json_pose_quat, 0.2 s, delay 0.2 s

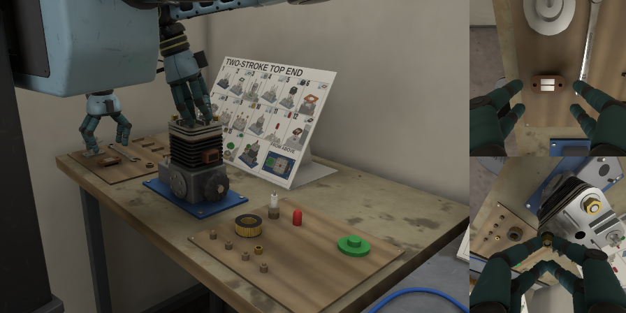R 341 7 195, 17 -26 -95, 84 55 0, 7, tips 19 -12 130, 19 11 131, -19 4 130, -19 -6 130. L 359 360 63, 0 0 -100, 98 -21 0, 64, tips 18 40 131, 19 -40 131, -19 -40 131, -19 40 131. Base. Camera -278 -561 412, 74 57 -34, 61 -79 0
{"right": {"position": [0.341, 0.007, 0.195], "rotation": [0.138, 0.468, 0.869, -0.077], "gripper": 0.007, "thumb": [0.019, -0.012, 0.130], "index": [0.019, 0.011, 0.131], "middle": [-0.019, 0.004, 0.130], "ring": [-0.019, -0.006, 0.130]}, "left": {"position": [0.359, 0.360, 0.063], "rotation": [0.001, 0.777, 0.630, 0.000], "gripper": 0.064, "thumb": [0.018, 0.040, 0.131], "index": [0.019, -0.040, 0.131], "middle": [-0.019, -0.040, 0.131], "ring": [-0.019, 0.040, 0.131]}, "base": [0.000, 0.000, 0.000]}

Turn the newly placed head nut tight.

{"right": {"position": [0.326, 0.006, 0.195], "rotation": [0.086, 0.820, 0.550, -0.134], "gripper": 0.000, "thumb": [0.019, 0.000, 0.125], "index": [0.019, -0.008, 0.121], "middle": [-0.019, -0.014, 0.120], "ring": [-0.019, 0.011, 0.120]}, "left": {"position": [0.359, 0.360, 0.062]}}
